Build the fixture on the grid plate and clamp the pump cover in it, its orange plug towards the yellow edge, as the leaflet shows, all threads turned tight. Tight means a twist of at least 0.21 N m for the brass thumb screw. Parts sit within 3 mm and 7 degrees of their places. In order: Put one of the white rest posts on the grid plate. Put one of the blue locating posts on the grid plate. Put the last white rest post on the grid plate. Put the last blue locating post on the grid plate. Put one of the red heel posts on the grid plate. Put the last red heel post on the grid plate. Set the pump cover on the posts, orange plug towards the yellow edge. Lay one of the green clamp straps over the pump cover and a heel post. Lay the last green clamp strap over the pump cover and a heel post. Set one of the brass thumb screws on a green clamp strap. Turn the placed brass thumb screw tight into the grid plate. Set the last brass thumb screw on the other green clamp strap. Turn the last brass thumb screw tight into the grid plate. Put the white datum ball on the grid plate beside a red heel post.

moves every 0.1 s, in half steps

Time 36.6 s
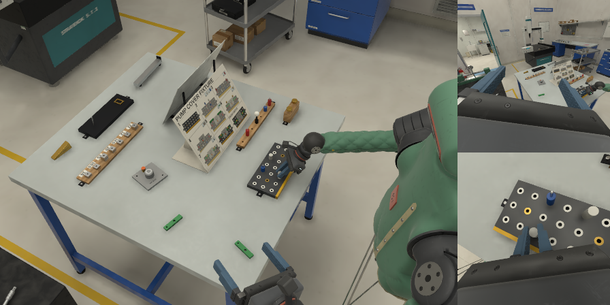C548 R537864550439579492487500599016e697822557 L495700364447507585582530549110e543811271

hold
R503504500
hold
hold
R503504500500500497514
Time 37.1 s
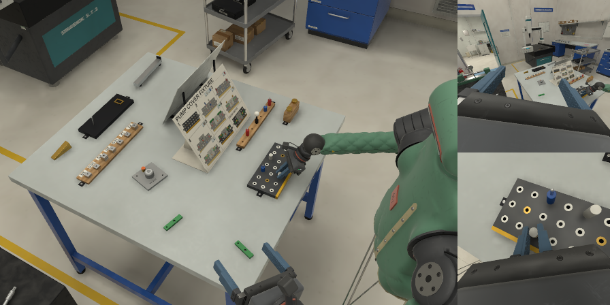C548 R537865550439579492488500599016e697823557 L495700364447507585582530549110e543811272

hold
R503504500500500500500
hold
hold
hold
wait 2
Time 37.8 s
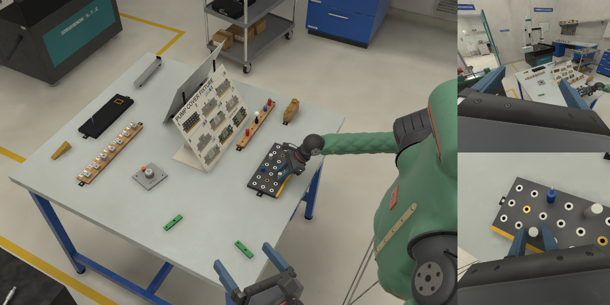C548 R537866550439579492488500599030e697823557 L495700364447507585582530549110e543811271

R502478501500502500500
R501456508500504500500
R498444539500510500500
R496448570500514500500
R494462594500516500500e485486526
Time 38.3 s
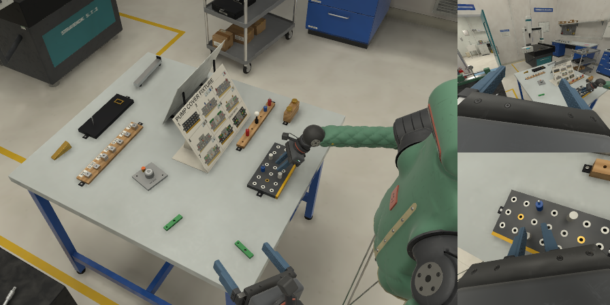C548 R536856558439579496494500600030e696821559 L495700364447507585582530549110e543811272

R492478605500518500500e483490525
R492488612502518501500e480494523
R495494612502518501500e480498520
R494494609500518500500
R494492606500518500500
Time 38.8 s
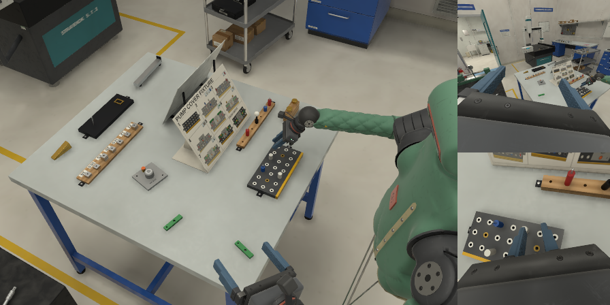C548 R534853584439579505509500600030e692819565 L495700364447507585582530549110e543811271

R493492611502518501500
R494494606502518501500
R494494609502520501500
R495494608501518498500
R495492608501518498500
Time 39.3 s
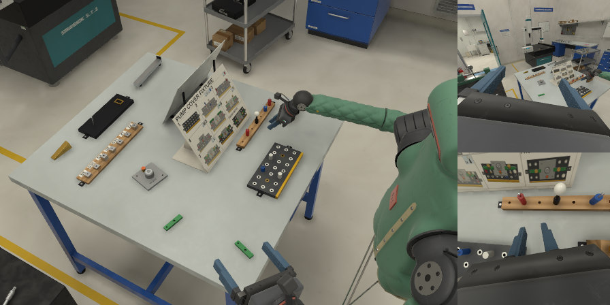C548 R531853618441579516527500596030e684818570 L495700364447507585582530549110e543811271

R494492609502518501500
R494494609502518501500
R495492605502518501503
R495494605501518498500
R496498593501516498500
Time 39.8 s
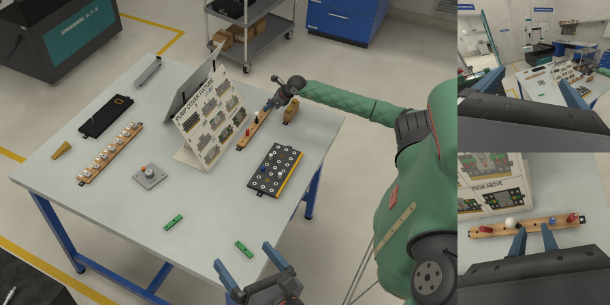C548 R529852648445579526543501591030e673816578 L495700364447507585582530549110e543811271

R497506566502512501500
R501516538502508501500
R502514517
R502506501
hold
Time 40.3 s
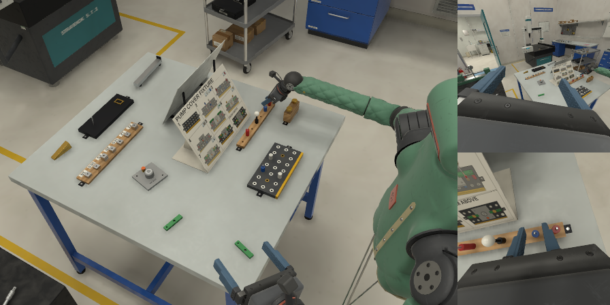C548 R528855658446579529548500588033e668816580 L495700364447507585582530548110e543811271

hold
hold
R501498498500502500500
hold
hold
hold
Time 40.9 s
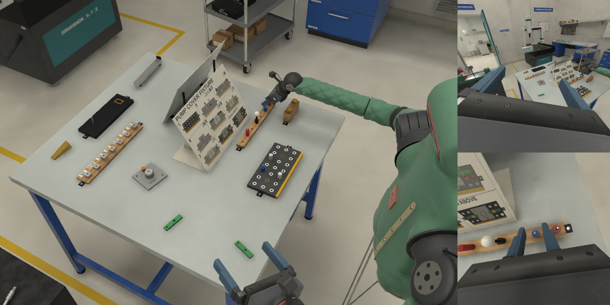C548 R528856658446579530549500587033e668817580 L495700364447507585582530549110e543811271

hold
R501494496
hold
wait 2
R500508497
R500524497
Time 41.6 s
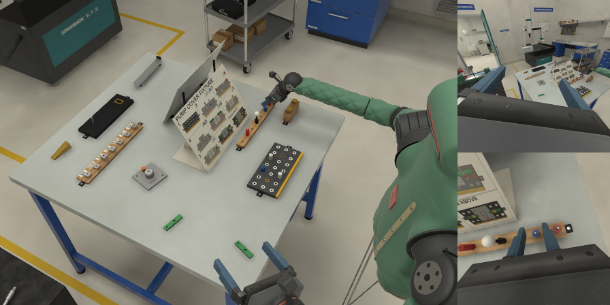C548 R528856658446579530549500587033e668817579 L495700364447507585582530549110e543811271

R500532497
R501532498
R502528497
R502522497
R502508497
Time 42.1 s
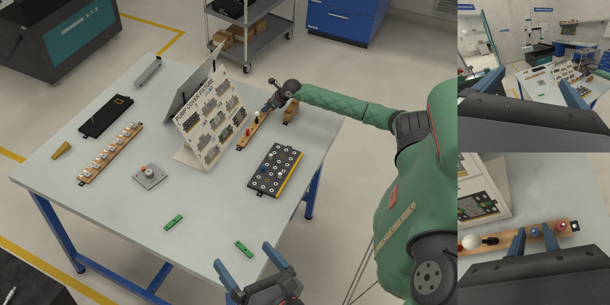C548 R528865658446579530549500587033e667820578 L495700364447507585582530549110e543811271

hold
hold
R501494498500500500467
hold
R501496498
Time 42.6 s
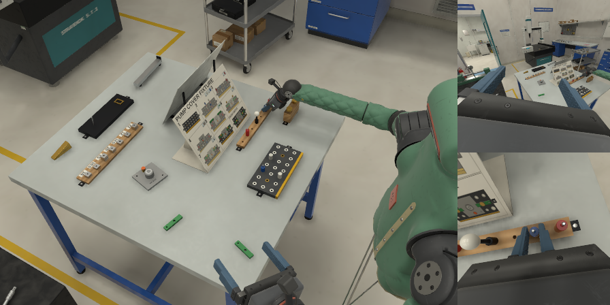C548 R528866658446579530549500587017e667820577 L495700364447507585582530549110e543811271

hold
hold
hold
R501478496
R502462494500498500500
R506452472500494500500
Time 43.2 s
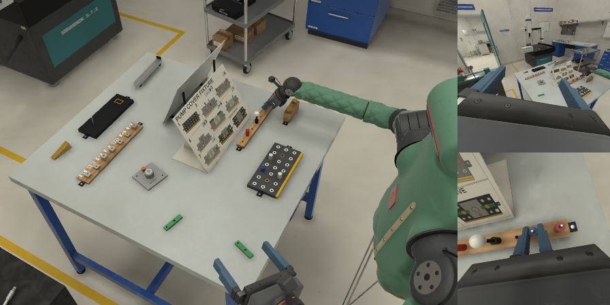C548 R528861657446579529548500588017e667818578 L494700364447507585582530549110e543811271

R512460446500490500500
R518472421500488500500
R520486405499484502500
R522492393499482502500
R521494395500482500500
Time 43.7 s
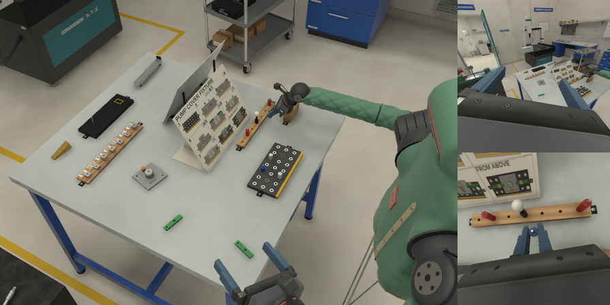C548 R533856634443579522536500593017e679818573 L495700364447507585582530549110e543811271

R523496391500482500500
R523496391500482500500
R522494393500482500500
R522494393500482500500
R523494391497482500500
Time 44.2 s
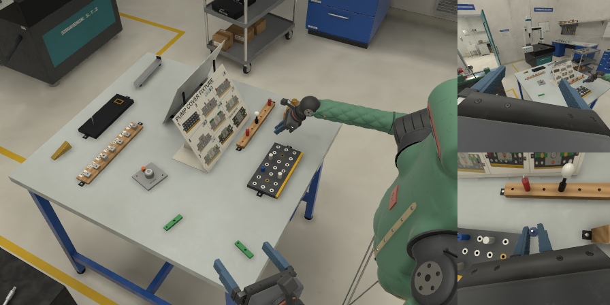C548 R539856605440579513520499598017e692818565 L495700364447507585582530549110e543811271

R524494390497482500500
R523494391500482500500
R522496393500482500500
R522496396500482500500e529490485
R520500405500484500500e525490487
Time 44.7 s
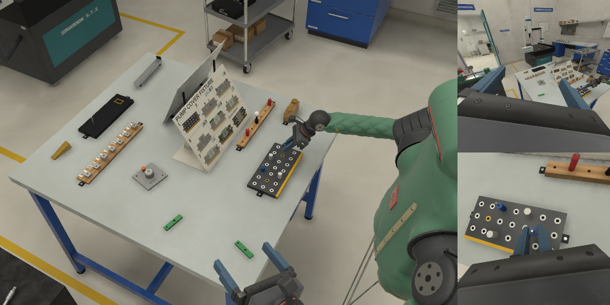C548 R545855577439579503504499600017e703817558 L495700364447507585582530549110e543811271

R519510423498486499500
R513518447497490500500
R507516475
R502512494500498500500
R502510501
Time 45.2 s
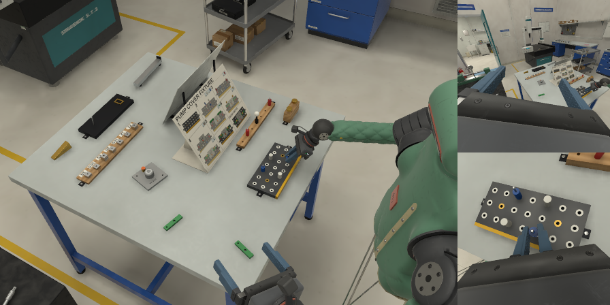C548 R547859567439579499498500600017e706817555 L495700364447507585582530549110e543811272

R502506501
R503502500
hold
hold
hold
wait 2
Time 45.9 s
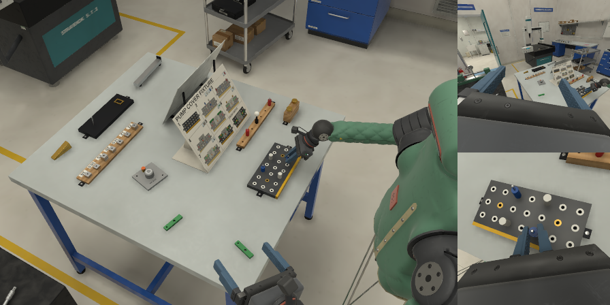C548 R547860568439579499498500600017e706817555 L495700364447507585582530549110e543811271

R500498500
R502498501
R502498501
hold
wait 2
R501504498
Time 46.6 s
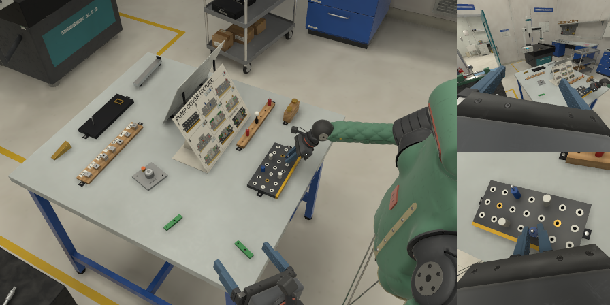C548 R547860568439579499498500600017e706817555 L495700364447507585582530549110e543811272

R501510498
R503514500
R502514501
R502516501
R503516500
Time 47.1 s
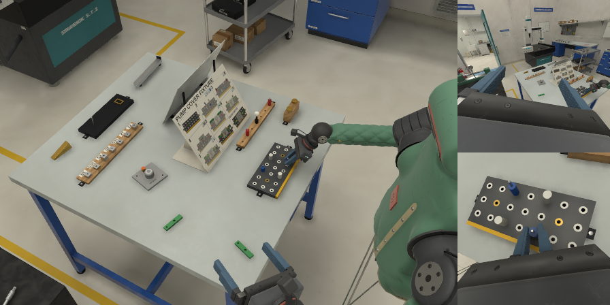C548 R547864568439579499498500600017e706818554 L495700364447507585582530549110e543811272

R503510500
hold
hold
R503502500500500500513
hold
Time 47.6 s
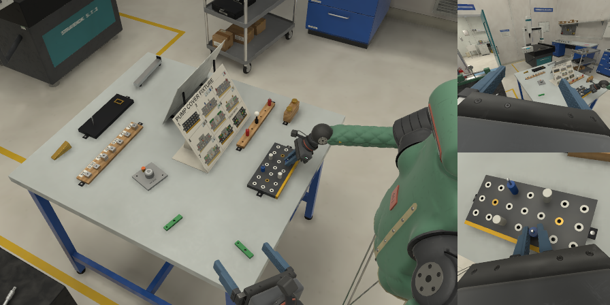C548 R547865568438579499498500600017e706819553 L495700364447507585582530549110e543811272

hold
hold
R500498500
hold
hold
hold
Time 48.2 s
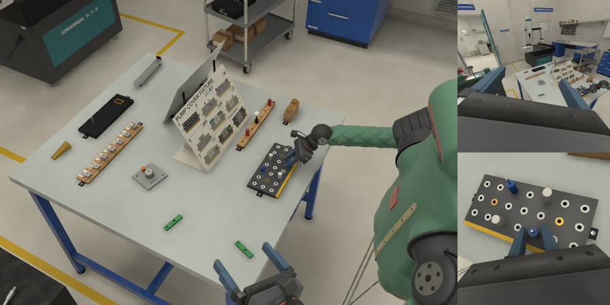C548 R547866568438579499498500600030e706819553 L495700364447507585582530549110e543811272

R503478500500502500500
R502456504500504500500
R499432522500510500500
R497422543500516500500
R492432570500520500500e479498524
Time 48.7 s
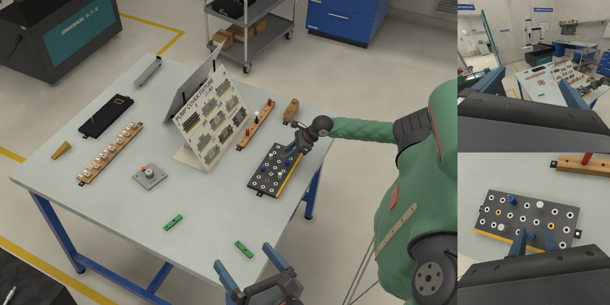C548 R546855571438579502504500600030e705818554 L495700364447507585582530549110e543811272

R490454591502520501500e472498529
R488474604502522501500e466504527
R488490607500522500500
R488498607500520500500
R490500608502520501500
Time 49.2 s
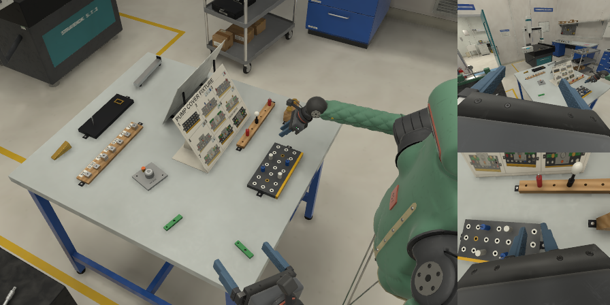C548 R543847597440579514523500597030e697819561 L494700364447507585582530549110e543811271

R490502608502522501500
R490502608502522501500
R489502605502522501500
R489502605502522501503e453500532
R490502608502522501500e450496535
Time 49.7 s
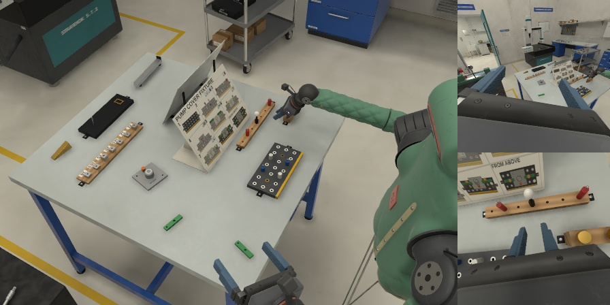C548 R539849629444578527543500590031e686820567 L495700364447507585582530549110e543811271

R490502608502520501500e447498533
R491502607502520501500
R489502605503522500500
R490504601503522500500
R492506592502520501500
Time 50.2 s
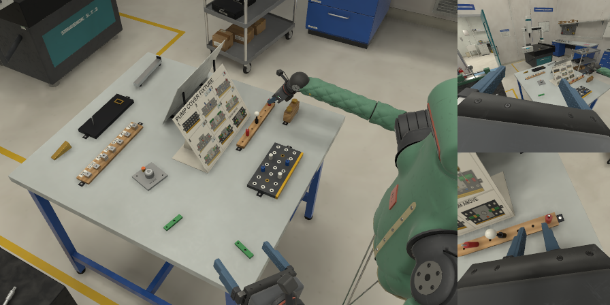C548 R536851656449578536558500581033e672820575 L495700364447507585582530549110e543811271

R494512566502514501500
R498520536500508500500
R502516514501504498500
R500506503
hold
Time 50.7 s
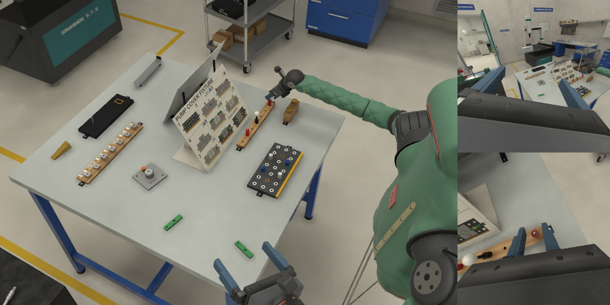C548 R534855669453578541565500576033e666820577 L495700364447507585582530548110e543811271

R502498497
hold
hold
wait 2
R501494496
hold
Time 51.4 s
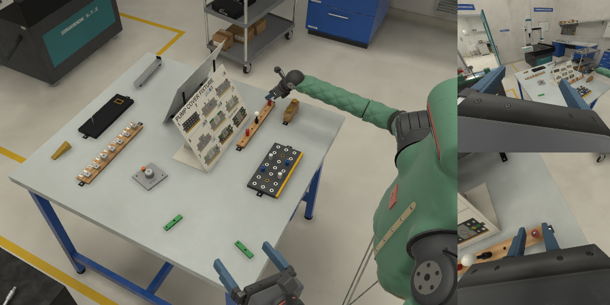C548 R534855669453578541565500576033e666820577 L495700364447507585582530549110e543811271

hold
hold
R500510497
R500524497
R502532497
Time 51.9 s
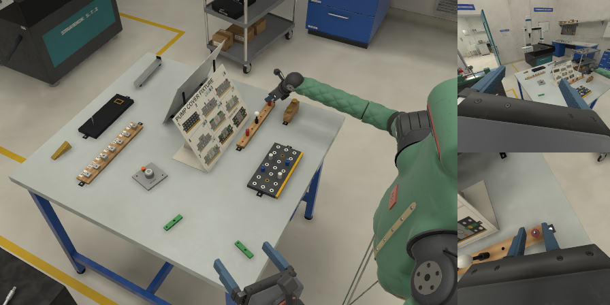C548 R534858669453578541565500576033e666821577 L495700364447507585582530549110e543811271

R502532497
R502528497
R501522498
R501510498
hold
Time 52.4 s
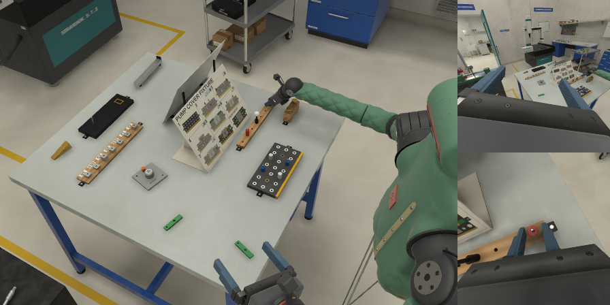C548 R534866669453578541565500576033e665823575 L495700364447507585582530549110e543811271

hold
R502494497500500500467
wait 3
R501496498
hold
hold
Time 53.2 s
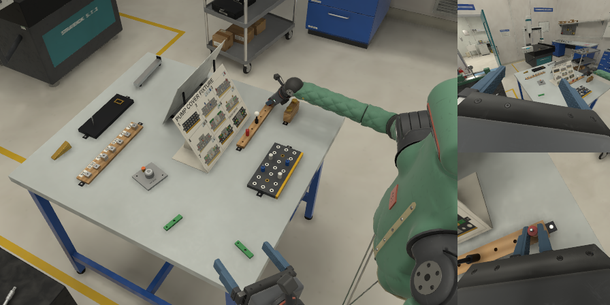C548 R534866669453578541565500576016e665823575 L495700364447507585582530549110e543811271

R501478498
R502462494
R505454474
R510460447502496501500
R514472423500494500500
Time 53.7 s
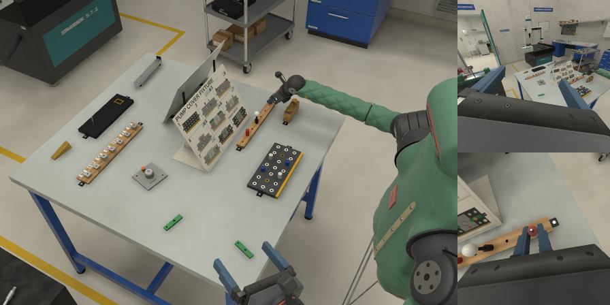C548 R536858661452578541564499577016e669822574 L495700364447507585582530548110e543811271

R517484402499492502500
R518490395499492502500
R519494393500492500500
R518496395500492500500
R519496393500490500500
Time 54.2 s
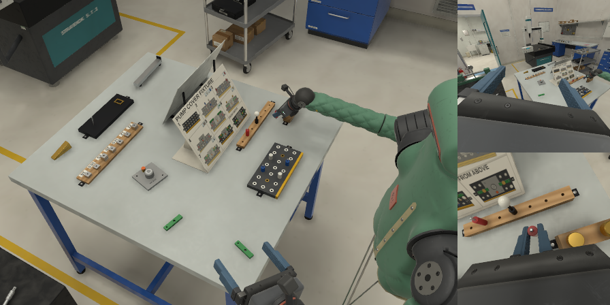C548 R540856634449577537559500581016e682826564 L495700364447507585582530549110e543811271

R519494393498490499500
R519494393498492499500
R519494393499492502500
R520496392500492500500
R518496398500492500500
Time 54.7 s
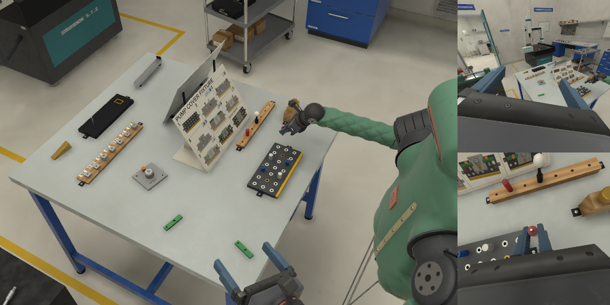C548 R546855605447578533552499585016e694829551 L495700364447507585582530549110e543811271

R518498405500492500500
R513508424497494500500
R509518449498496499500
R506520476500498500500
R502512494
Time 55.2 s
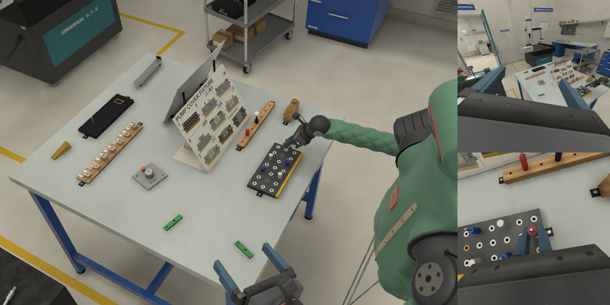C548 R548858591446578531549500587016e699831543 L495700364447507585582530549110e543811272

R503508500e499498504
R502506501
hold
R503500500
hold
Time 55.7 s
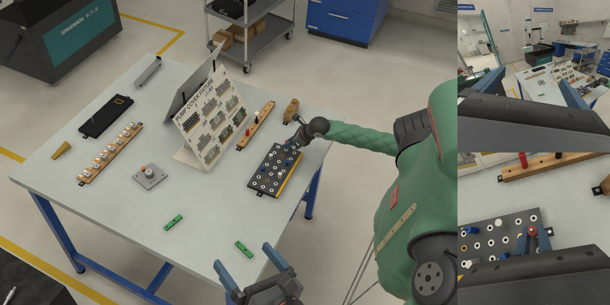C548 R548860591445578531549500587016e699831543 L495700364447507585582530549110e543811271

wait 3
R502498501
R502498504
hold
R503498500
hold
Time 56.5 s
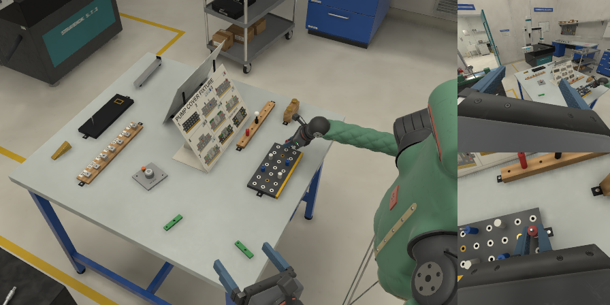C548 R548860591445578531549500587016e700831543 L495700364447507585582530549110e543811271

hold
R501504498
R501510498
R503514500
R503514500
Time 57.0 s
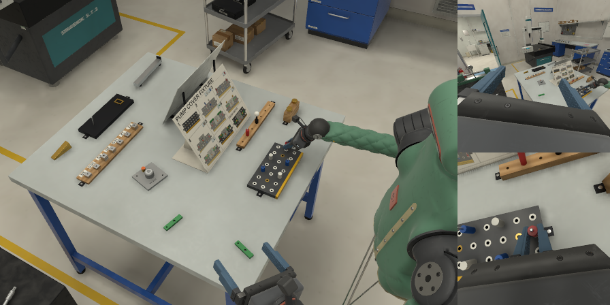C548 R548863591445578531549500587016e699832542 L495700364447507585582530549110e543811271

R503514500
R500516500
R500510500
hold
hold
R503504500500500500514
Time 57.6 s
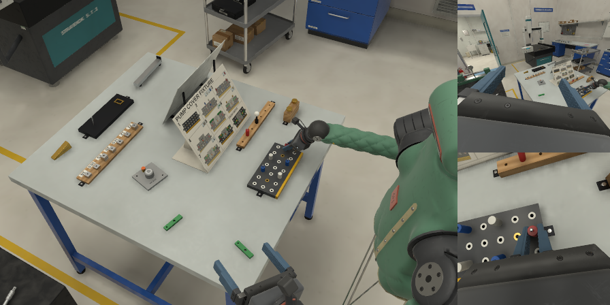C548 R548865591445578531549500587016e699833541 L495700364447507585582530549110e543811272

hold
hold
hold
hold
R502496501
hold
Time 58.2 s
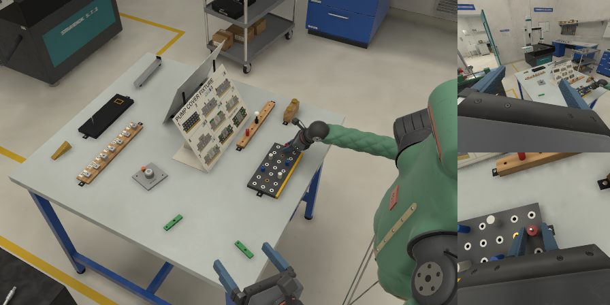C548 R548866591445578531549500587030e699833540 L495700364447507585582530549110e543811271

hold
hold
R496480502500498500500
R487462507500496500500
R459460524498494499500
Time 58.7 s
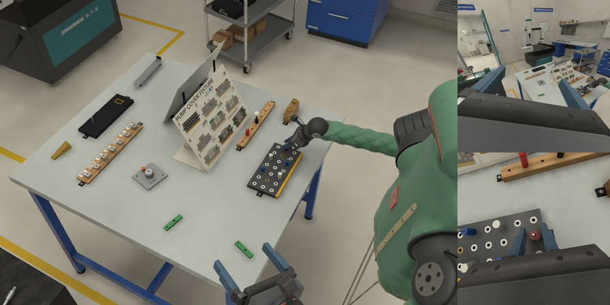C548 R547862592445578530548500588030e698832543 L495700364447507585582530549110e543811271

R430468542498490499500
R414472552498488499500e418482591
R411476553498488499500e414478588
R410476554500488500500
R414476552500488500500
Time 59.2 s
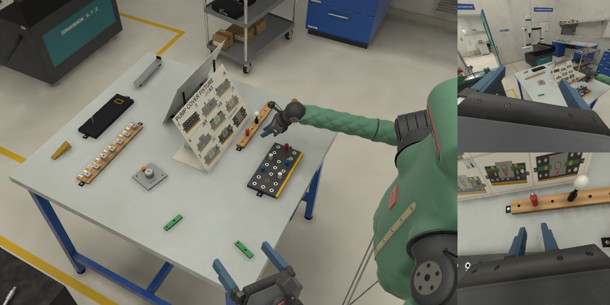C548 R521855606443579523537500593030e677827565 L494700364447507585582530548110e543811272

R417476549498488499500
R422480546498488499500
R440494535500490500500
R464508520
R486512505500498500500
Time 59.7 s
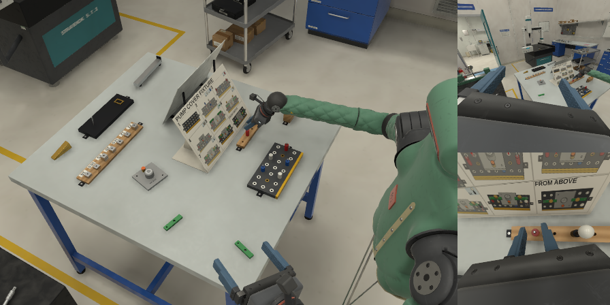C548 R505855616442580518530501595030e660823577 L494700364447507585582530548110e543811271

R498506499
hold
hold
R501498498
hold
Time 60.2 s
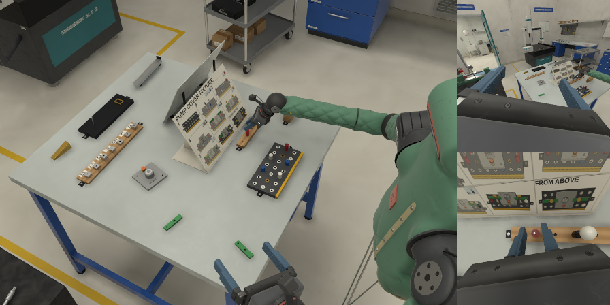C548 R505855616442580517529501596030e659823577 L495700364447507585582530549110e543811271

hold
hold
R502494497
R504494495
hold
hold
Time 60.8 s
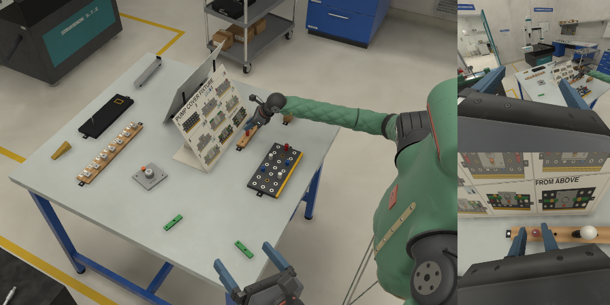C548 R505855616442580517529501596030e659823577 L495700364447507585582530549110e543811271

hold
R502510497
R502524497
R502534497
R501534498
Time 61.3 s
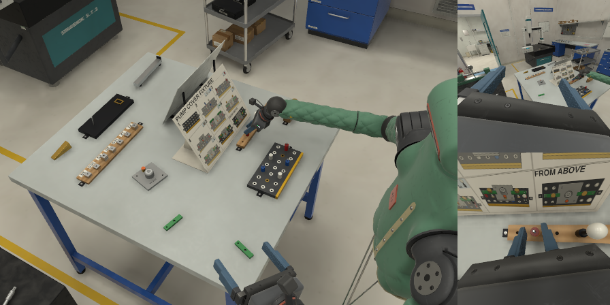C548 R505861615442580517529501596030e659824575 L495700364447507585582530549110e543811271

R503528500
R503522500
hold
R502500497
hold
